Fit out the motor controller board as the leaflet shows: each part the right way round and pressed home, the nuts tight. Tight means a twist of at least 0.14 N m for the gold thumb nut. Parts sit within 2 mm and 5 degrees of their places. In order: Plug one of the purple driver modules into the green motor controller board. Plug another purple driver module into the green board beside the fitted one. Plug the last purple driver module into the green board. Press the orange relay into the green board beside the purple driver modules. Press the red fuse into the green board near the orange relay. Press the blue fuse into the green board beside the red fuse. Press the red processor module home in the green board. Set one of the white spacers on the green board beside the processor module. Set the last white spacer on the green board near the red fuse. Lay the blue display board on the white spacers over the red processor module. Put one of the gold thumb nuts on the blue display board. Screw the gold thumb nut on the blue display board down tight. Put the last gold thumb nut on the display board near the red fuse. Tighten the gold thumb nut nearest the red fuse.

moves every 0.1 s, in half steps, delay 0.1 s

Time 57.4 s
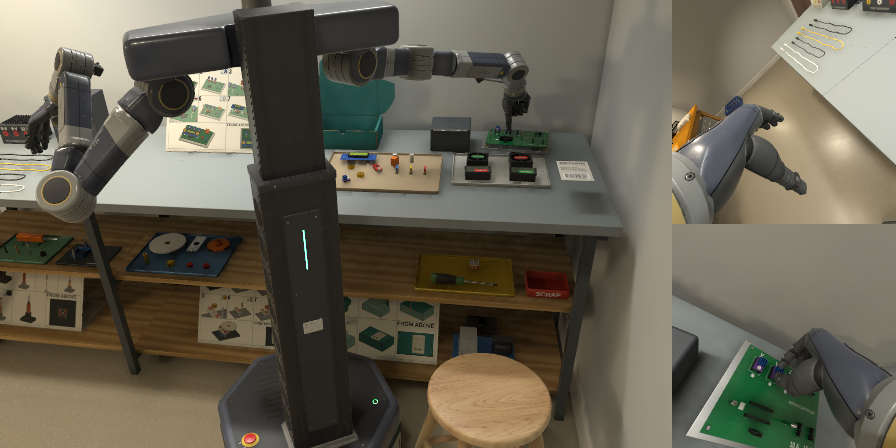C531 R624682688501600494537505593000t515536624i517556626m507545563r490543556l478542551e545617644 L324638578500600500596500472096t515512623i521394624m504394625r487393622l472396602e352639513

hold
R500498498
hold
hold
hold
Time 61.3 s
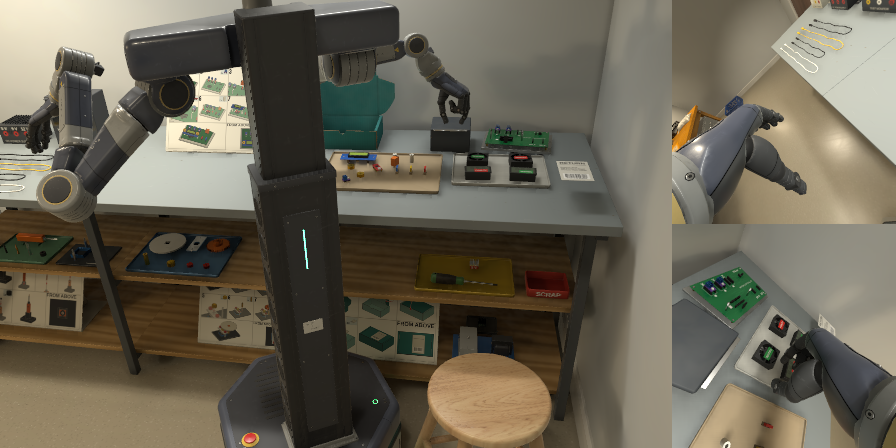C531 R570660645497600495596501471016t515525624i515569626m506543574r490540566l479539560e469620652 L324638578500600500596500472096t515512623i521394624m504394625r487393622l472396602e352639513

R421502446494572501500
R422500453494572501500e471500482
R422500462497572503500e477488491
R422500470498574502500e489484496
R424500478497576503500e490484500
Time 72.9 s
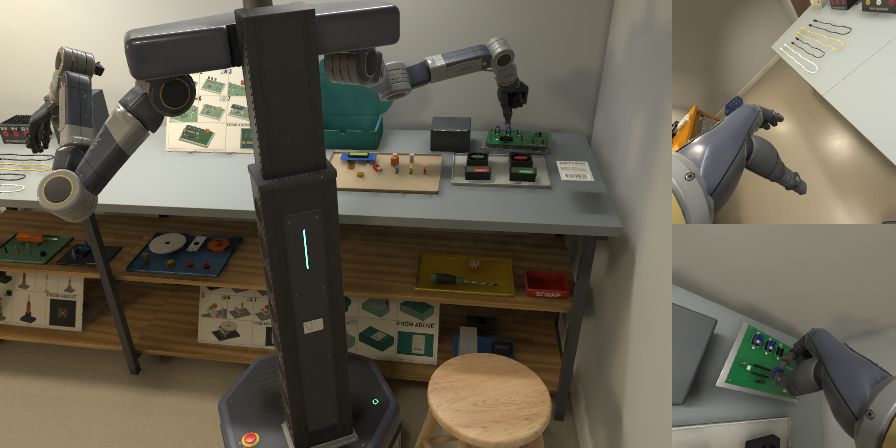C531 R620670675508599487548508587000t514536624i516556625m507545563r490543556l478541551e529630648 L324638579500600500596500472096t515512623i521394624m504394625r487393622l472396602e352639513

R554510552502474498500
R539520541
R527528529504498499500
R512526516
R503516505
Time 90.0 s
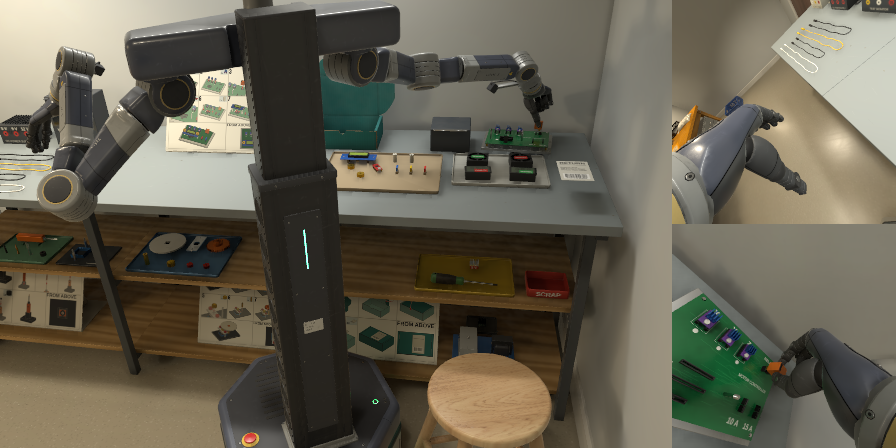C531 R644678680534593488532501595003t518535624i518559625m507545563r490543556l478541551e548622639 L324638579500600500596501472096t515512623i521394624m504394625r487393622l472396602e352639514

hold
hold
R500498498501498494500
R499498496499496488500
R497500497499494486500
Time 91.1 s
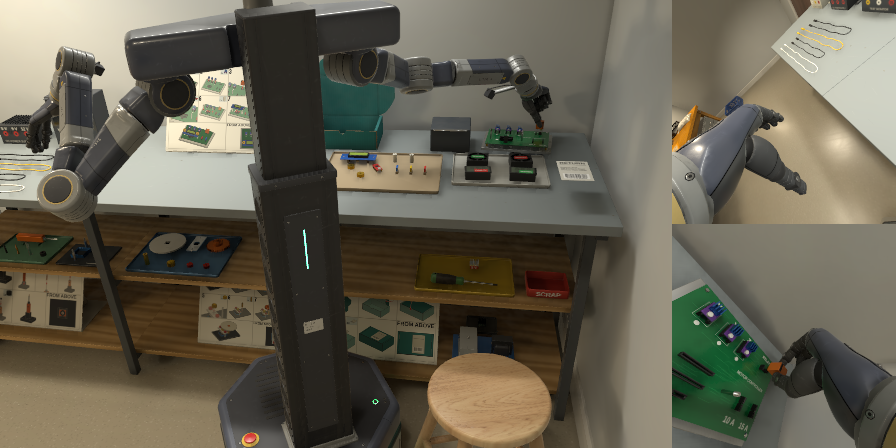C531 R645678680543590489529498596003t518535624i517559625m507545563r490543556l478541551e544625642 L324638578500600500596501472096t515512623i521394624m504394625r487393622l472396602e352639514

hold
hold
R498498498498494502500
R495498497497490505500
R498500498
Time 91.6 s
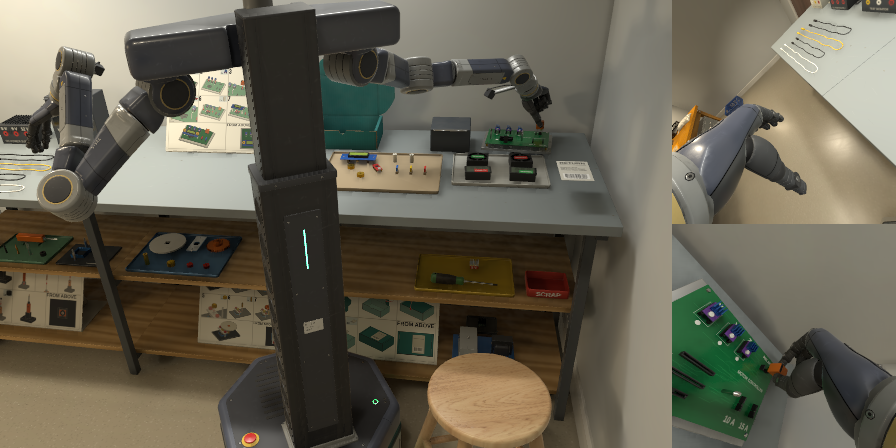C531 R645678680543590489528499596003t516534624i517559625m507545563r490543556l478541551e545625641 L324638579500600500596500472096t515512623i521394624m504394625r487393622l472396602e352639514

R500502500
R500502498
R499504496
R500506498
R500506498
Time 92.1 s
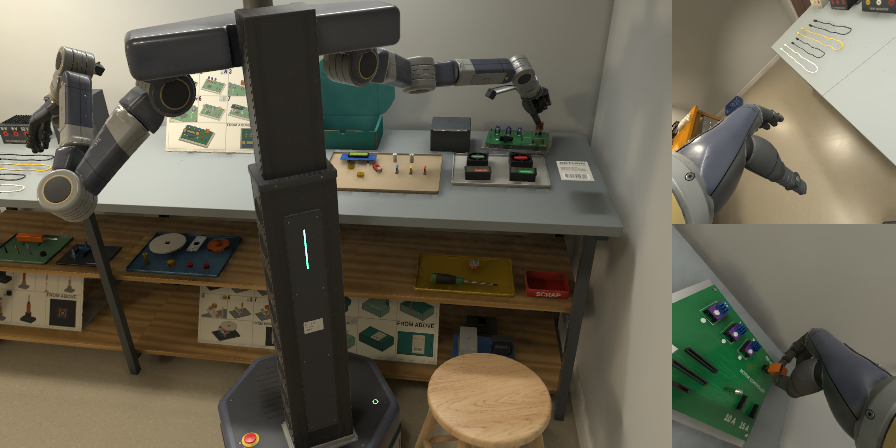C531 R644679680542590489525500597003t516534624i517559625m507545563r490543556l478541551e546625641 L324638579500600500596501472096t515512623i521394624m504394625r487393622l472396602e352639514

R500504498
R500506498
hold
Rt503521492
hold
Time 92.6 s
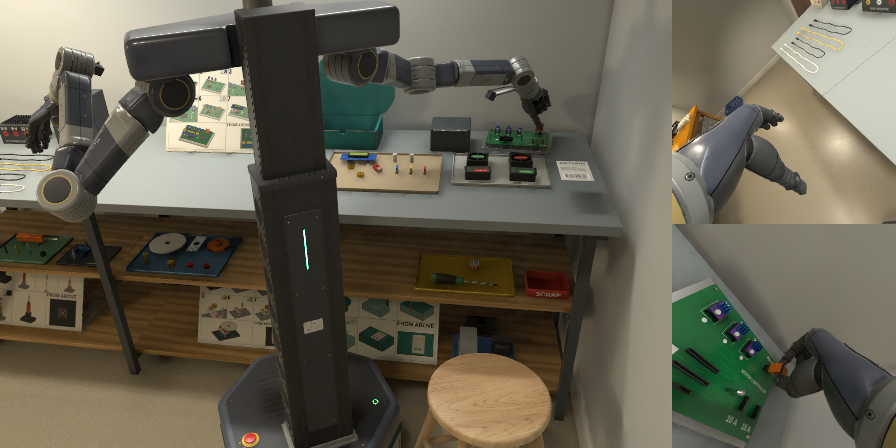C531 R644680680542590489525500597003t515534624i517559625m507545563r490543556l478541551e546625640 L324638578500600500596500472096t515512623i521394624m504394625r487393622l472396602e352639514

hold
R500510498500508502500
R502516500500514502500
R500522500500510502500
R500528498
R497532497
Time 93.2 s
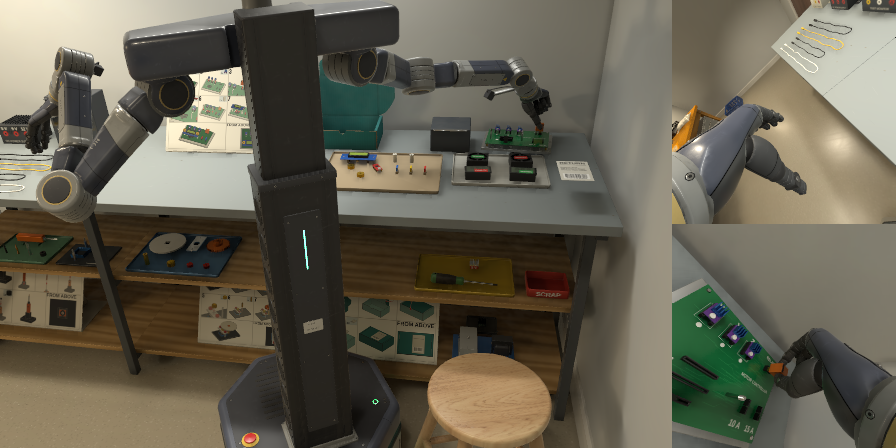C531 R645680680541590487532499595002t514535624i517559625m507545563r490543556l478541551e545626640 L324638578500600500596500472096t515512623i521394624m504394625r487393622l472396602e352639514

R499534496t507519493i503480492
R500534498
R500526498
R500504498
R500494498
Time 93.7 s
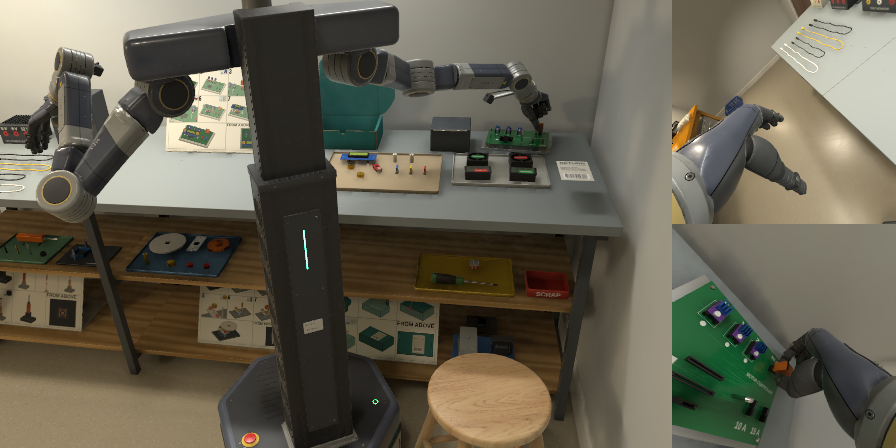C531 R645683680541590487532499595002t514536623i518560625m507545563r490543556l478541551e546627640 L324638578500600500596500472096t515512623i521394624m504394625r487393622l472396602e352639514

R500494498
hold
hold
hold
hold
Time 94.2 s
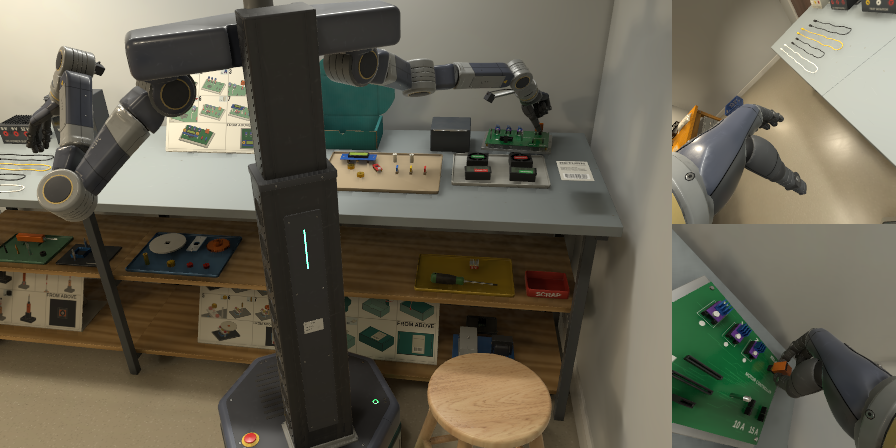C531 R645683680540591487532500595002t516535624i518560625m507545563r490543556l478541551e545627640 L324637579500600500596501472096t515512623i521394624m504394625r487393622l472396602e352639514

hold
R498498498
R498506498
R497514497
R497520497e502500498
R498526498t507519492i501479491
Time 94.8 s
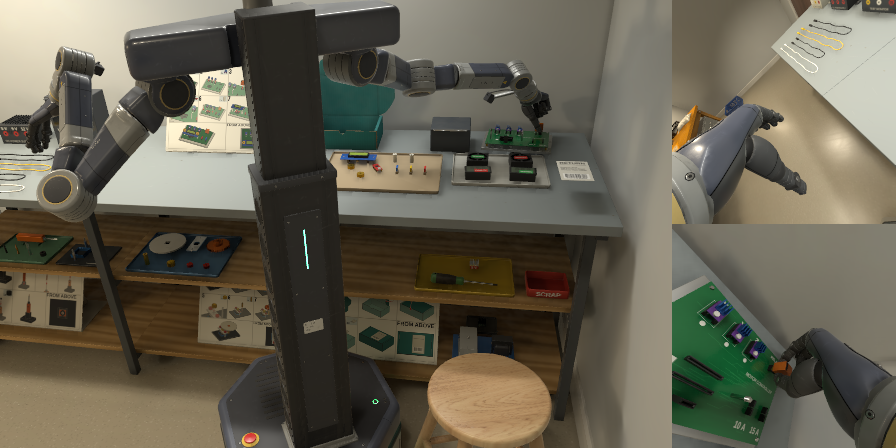C531 R645683680541590487532499595002t515535624i518560625m507545563r490543556l478541551e546627640 L324638578500600500596500472096t515512623i521394624m504394625r487393622l472396602e352639514

R498526498
R498522498
R500506498i503481493
R500488498
R498486498
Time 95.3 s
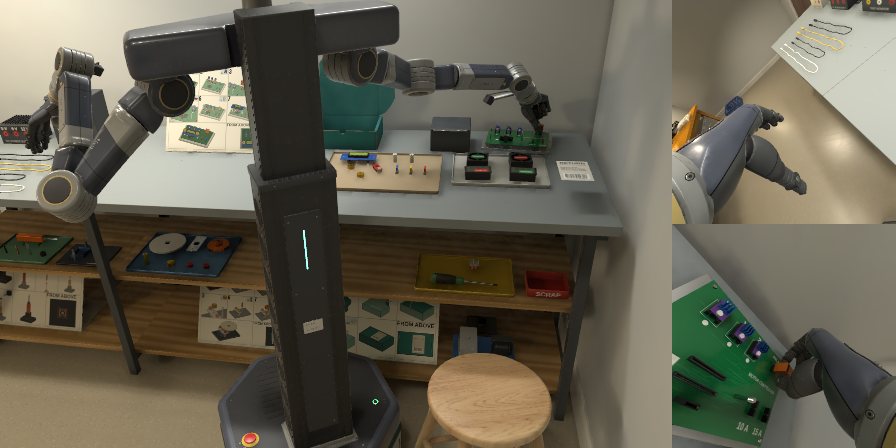C531 R644684680541590487532499595003t515535623i516559625m507545563r490543556l478541551e546626640 L324638578500600500596500472096t515512623i521394624m504394625r487393622l472396602e352639514

hold
R497490497
hold
R497496497500500500500
hold
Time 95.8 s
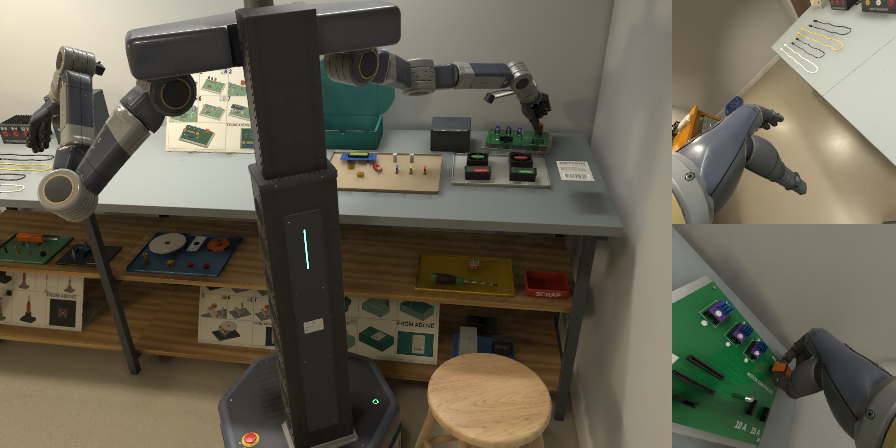C531 R644683680540591487532500595003t517534624i516559625m507545563r490543556l478541551e545626640 L324637579499600500596501472096t515512623i521394624m504394625r487393622l472396602e352639514

hold
hold
Rt504521492
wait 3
Rt503519493
Rt501509497i501491497
Rt500499500i500501500
Rt501498500i500502500
Rt501497500i500503500
R500498498t500497500i499503500
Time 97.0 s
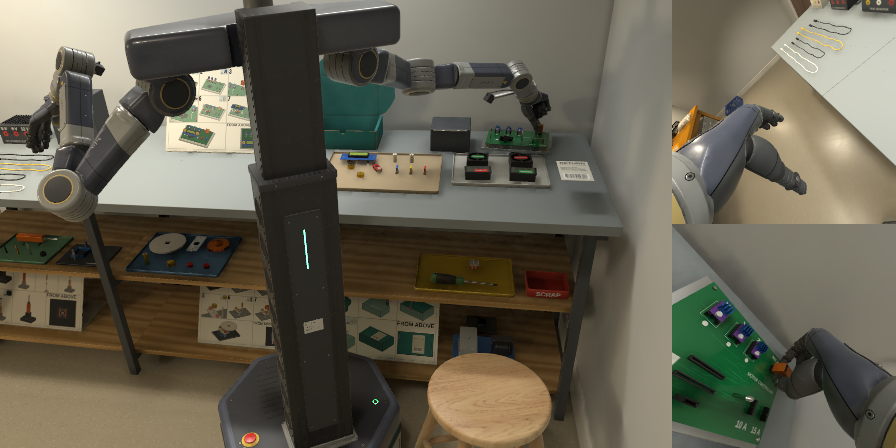C531 R644683680540591487531500595006t517532624i516562625m507545563r490543556l478541551e545626640 L324638579500600500596501472096t515512623i521394624m504394625r487393622l472396602e352639514

Ri500502500
Rm500500502r500499502l500499501
Rt499498500i500501500m500498506r500497503l501497503
R500494498m500499504r500499505l501498505
R500488498m499499507r500499503l500499503
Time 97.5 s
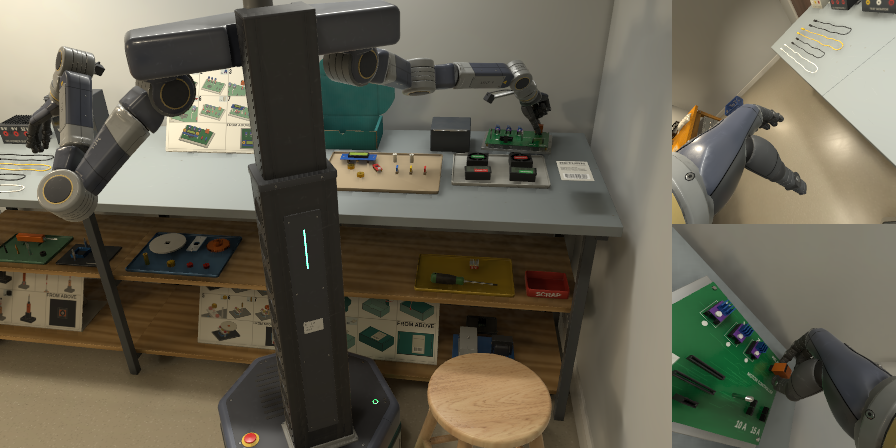C531 R644683680540591487531500595010t516529624i515564625m507544566r490541558l479539553e546626640 L324638579500600500596501472096t515512623i521394624m504394625r487393622l472396602e352639514

R500482498r500501505l500500502
R500478498t499500501m499500505r500499505l500500502
R500476498m500500502r500499505
R499472496m500500502
R492458491m500500502l501500502
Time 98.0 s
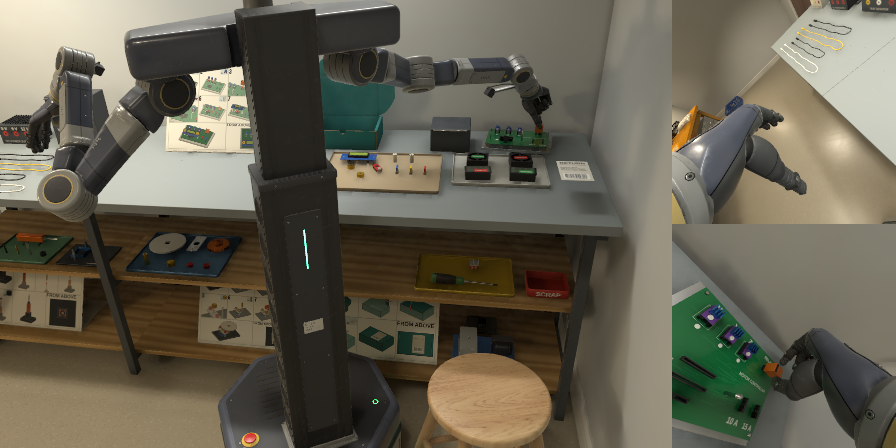C531 R644678680540591487532500595011t515528625i515565625m506543572r490540565l478539557e545625641 L324638579500600500596501472096t515512623i521394624m504394625r487393622l472396602e352639514

R480438484
R459438470503512503500
R436454452504528509500l500500501e427504542
R421472439505538513500e419508540
R413486431508544517500e417512532
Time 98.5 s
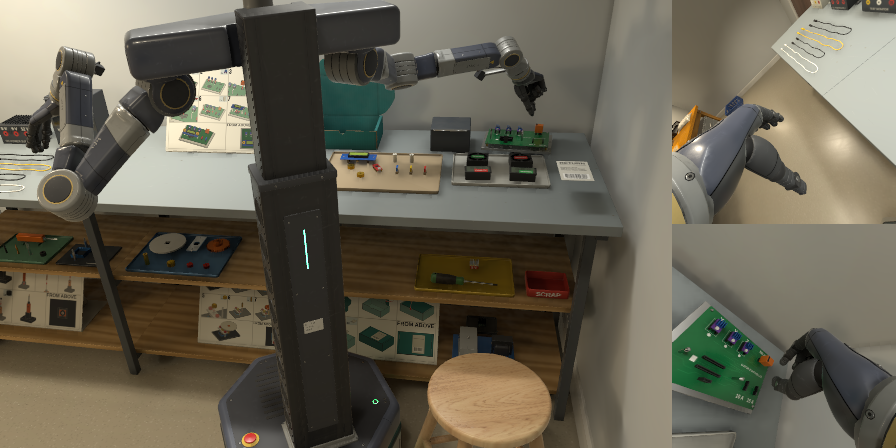C531 R633665672535593484544499590011t515529625i515565625m506543574r490540566l479539559e534624649 L324638579499600500596501472096t515512623i521394624m504394625r487393622l472396602e352639514

R410494425510546516500e417516524
R406498424509546514500e416514518
R404500427509544514500e417510514
R403502429511544514500e418508508
R400502434513546514500e413504505
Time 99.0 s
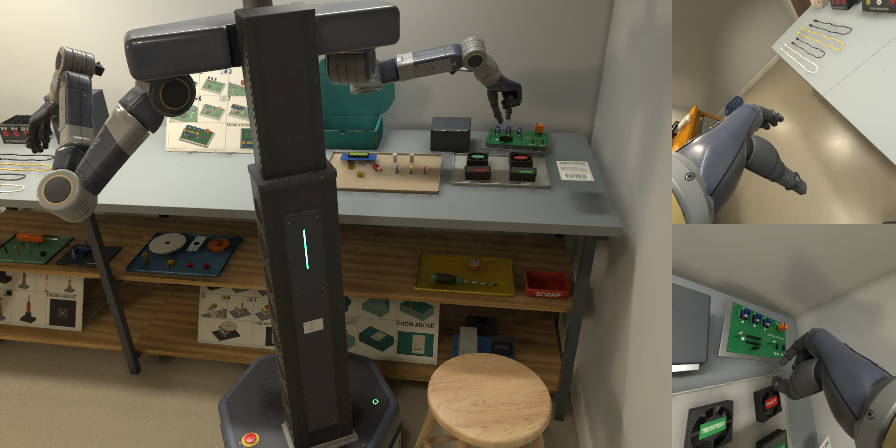C531 R607663653515598484577498564011t515529625i515565625m506543574r490540566l479539559e510627655 L324638578499600500596501472096t515512623i521394624m504394625r487393622l472396602e352639514

R399500440515548511500e408498501
R396502445517548511500e401494495
R393500450516550509500e395488486
R394502455518552508500e385478480
R395504461520554506500
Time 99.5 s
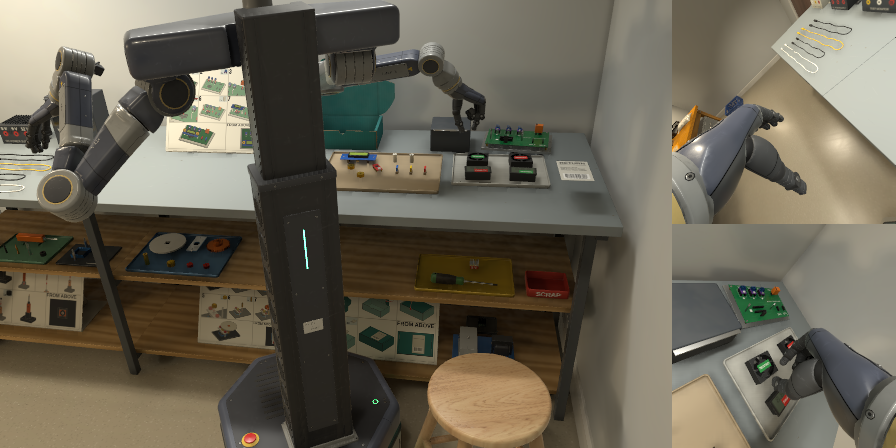C531 R578663639503600497597498524011t515529625i515565625m506543574r490540566l479539559e484627654 L324638578500600500596501472096t515512623i521394624m504394625r487393622l472396602e352639514

R403510466521556504500
R414520470521560502500
R427538473516546501500
R440556480506520499500e420490431
R460564486
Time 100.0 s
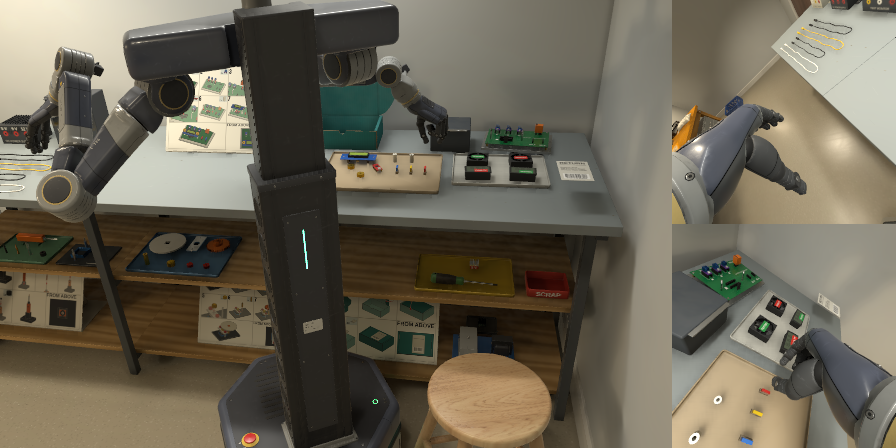C531 R554670631504599514597499478011t515529625i515565625m506543574r490540566l479539559e452620640 L324638578500600500596500472096t515512623i521394624m504394625r487393622l472396602e352639513

R482562494
R498548498
R502532500500500502500
R502516500
R502506498
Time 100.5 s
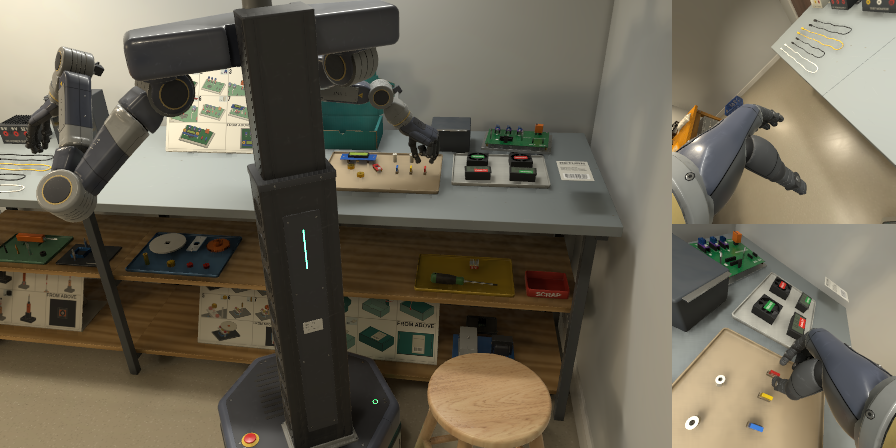C531 R550682630504599514597499477011t515529625i515565625m506543574r490540566l479539559e445624631 L324638578500600500596500472096t515512623i521394624m504394625r487393622l472396602e352639514

hold
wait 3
R504500499
R506500501
hold
hold
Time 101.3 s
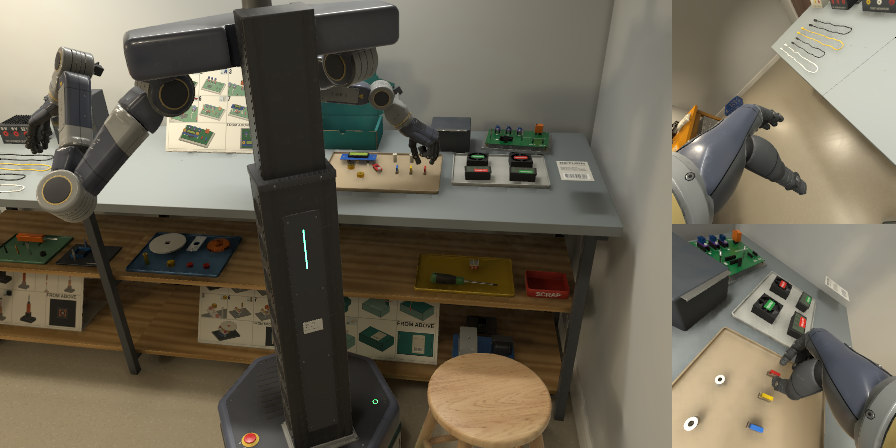C531 R550683630504599514597499477011t515529625i515565625m506543574r490540566l479539559e446624631 L324638578500600500596500472096t515512623i521394624m504394625r487393622l472396602e352639514

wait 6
R502504498t500502500
R502512498500496500500t500505500i500496500
R502520500500494500500
R502522500t500502499i500499500
R502518498t500508498i501494498m500500499r500500499
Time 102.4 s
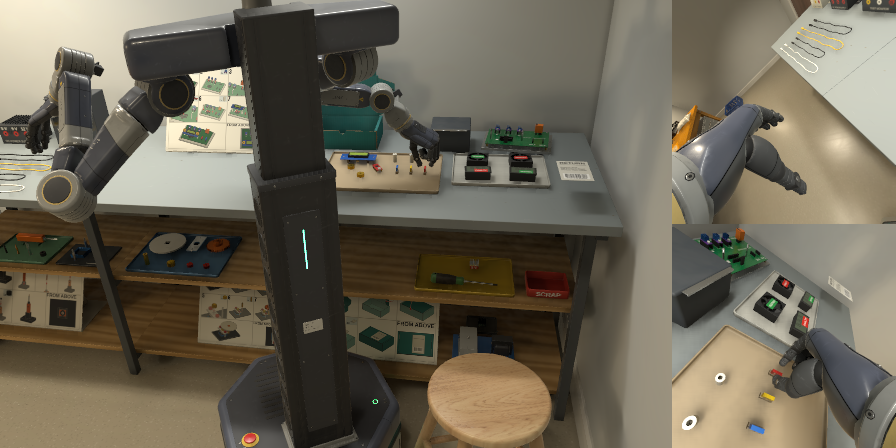C531 R550685630503599514598499480006t515532625i515562625m506543574r490540566l479539559e446627630 L324638578500600500596500472096t515512623i521394624m504394625r487393622l472396602e352639514

R502512498t499500500i500498500m500501500r500501500
R502506500t500499500r500501500
Rt500497501m500500501r500500501
hold
hold
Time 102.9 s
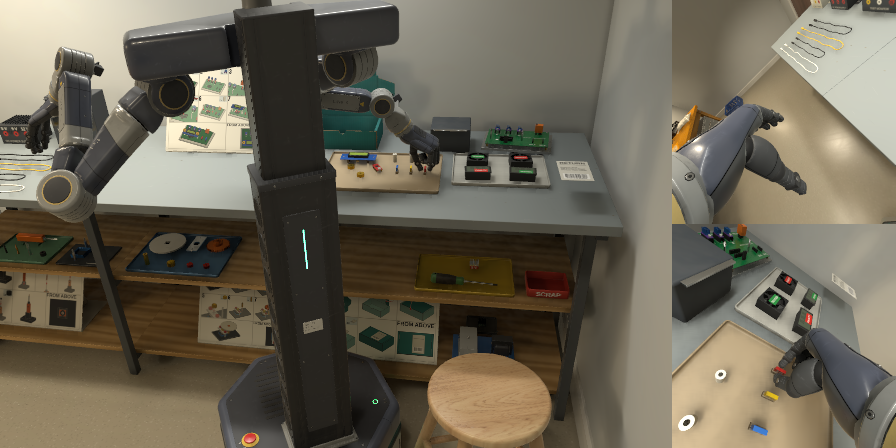C531 R550688630503599514598499480004t515533625i516560625m506544575r490540567l479539559e446628629 L324638578500600500596500472096t515512623i521394624m504394625r487393622l472396602e352639514

Rt500505500i501495500
Rt500506500
Rt500506500i501495500
Rt500505500i500495500
Rt500505498i500495498m500500499r500500499
Rt501515494i502485494m500500497r500500497l500501498
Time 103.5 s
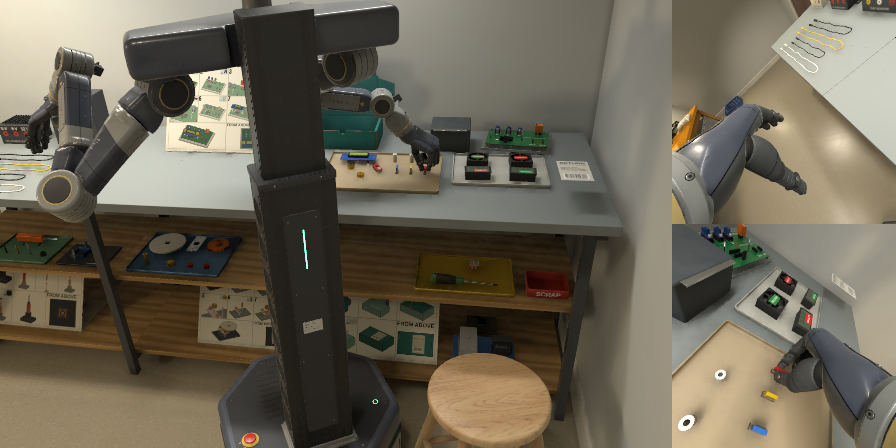C531 R550688630504599514598499480000t515538625i516556626m506543575r490540567l479539559e446628629 L324638578500600500596500472096t515512623i521394624m504394625r487393622l472396602e352639514

Rt503524489i505477488l501500497
Rt503526488i505475487m500500497r500500497l501500497
Rt503526488i505474487m500500497r500500497l501501498
Ri505475487m500500497r500500497l501500498
R502498500m500500497r500500497l500500498
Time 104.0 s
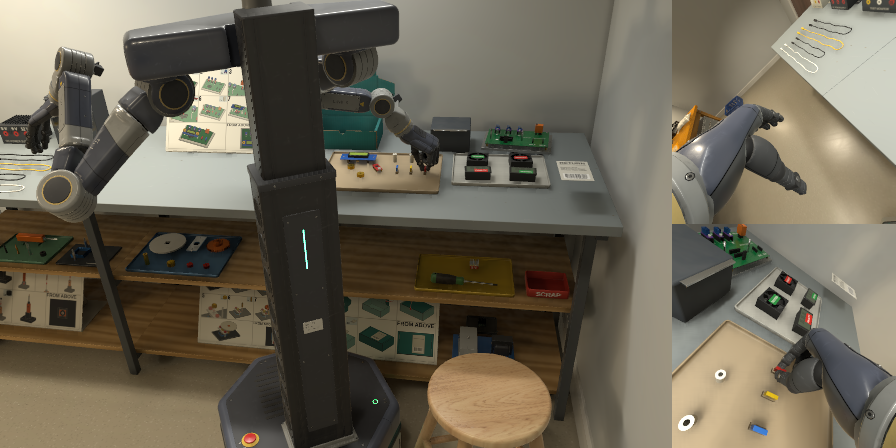C531 R550688630503599514598499480000t515540624i517554625m506544570r490540562l479540556e446628629 L324638578500600500596500472096t515512623i521394624m504394625r487393622l472396602e352639514

R502494500m500500497r500500497l500500498
R502490500
R502486498m500500497r500501497l500501498
R502480498
R502476498m500500497l500501498
